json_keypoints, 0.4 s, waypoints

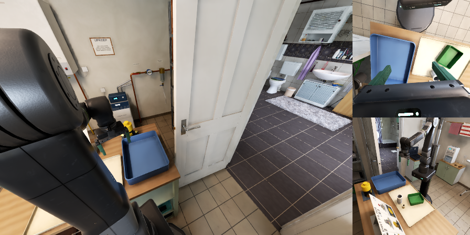R 387 -96 326, 0 0 -100, 0 100 0, 110. Base. Camera -103 -58 779, 61 -54 -58, -66 -75 0
{"arm": {"points": [387.4, -96.1, 445.8, 387.4, -161.0, 325.8, 387.4, -31.0, 325.8]}, "base": [0.0, 0.0, 0.000]}

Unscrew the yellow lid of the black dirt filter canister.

{"arm": {"points": [425.5, -113.0, 434.6, 406.8, -169.9, 314.6, 444.2, -55.9, 314.6]}}
